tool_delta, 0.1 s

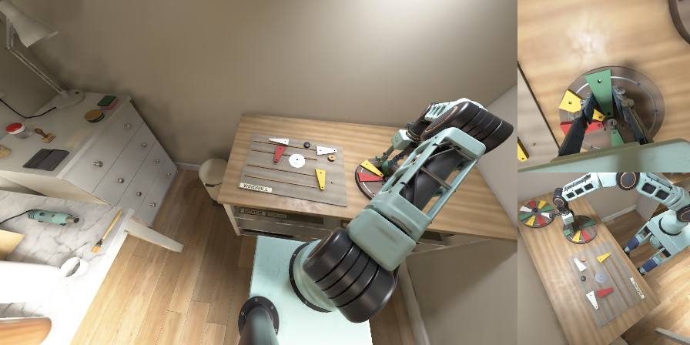R 613 677 489, -1 100 -2, 99 1 -11, 38. Base. Camera 1507, 0 84 54, 100 0 0

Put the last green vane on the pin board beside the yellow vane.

R500500506500500500492 B500500500
